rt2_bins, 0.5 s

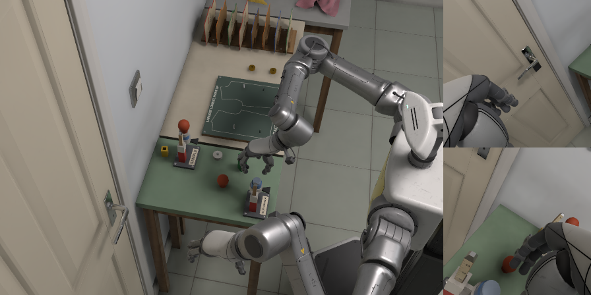R 512 50 132, 1 7 -100, 99 16 2, 44, tips 14 21 134, 26 81 135, 7 81 135, -11 43 71. L 453 501 374, 0 0 -100, -100 0 0, 104, tips 9 10 133, 25 -112 135, 6 -113 135, -11 -113 131. Base. Camera 234 1039 1566, 23 -57 -79, -92 -38 1

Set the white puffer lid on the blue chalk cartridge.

0 194 78 128 121 129 111 147 128 128 128 128 128 128 128 128 128 128 128 128 128 128 128 128 128 128 0 128 128 128 128 128 128 128 128 128 128 128 128 128 128 128
